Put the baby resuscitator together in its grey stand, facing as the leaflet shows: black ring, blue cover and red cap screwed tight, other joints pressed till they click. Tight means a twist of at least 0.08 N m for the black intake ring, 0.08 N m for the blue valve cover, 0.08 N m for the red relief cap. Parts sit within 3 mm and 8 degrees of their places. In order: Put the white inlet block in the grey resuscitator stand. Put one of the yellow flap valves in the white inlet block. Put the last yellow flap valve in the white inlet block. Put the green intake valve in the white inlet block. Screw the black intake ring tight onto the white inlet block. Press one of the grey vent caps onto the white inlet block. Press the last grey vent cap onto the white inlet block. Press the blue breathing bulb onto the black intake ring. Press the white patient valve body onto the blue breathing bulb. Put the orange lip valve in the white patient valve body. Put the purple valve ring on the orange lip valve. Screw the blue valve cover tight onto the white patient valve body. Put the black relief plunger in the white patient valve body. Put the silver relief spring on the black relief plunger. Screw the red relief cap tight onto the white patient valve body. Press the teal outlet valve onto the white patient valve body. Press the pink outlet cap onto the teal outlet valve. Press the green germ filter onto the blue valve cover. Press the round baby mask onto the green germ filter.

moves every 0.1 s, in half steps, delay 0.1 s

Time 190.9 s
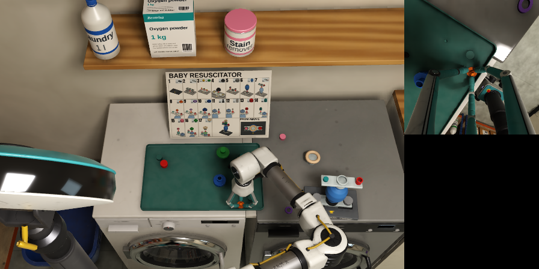C557 R522886421500600500496500400015t500486699i512507700m487507699e573800350

Rt500504500i495497500m504498500
Rt500504500i499500500m504498500
Rt500501500i497499499m501499499
Rt500504498i492496496m507496497
Rt500505498i490494496m508495497
Rm508496497
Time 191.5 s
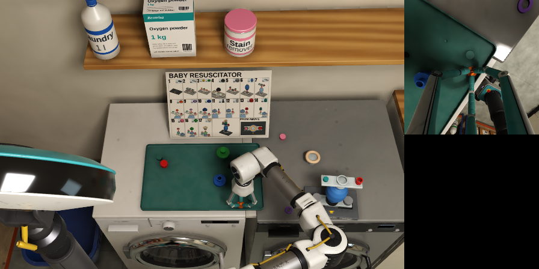C557 R522886421500600500496500400009t500489699i509505700m489506699e573800350

Ri492496497
hold
Rm508496497
hold
R498494498t500505498i492495497m509496497
R498476498t500506498
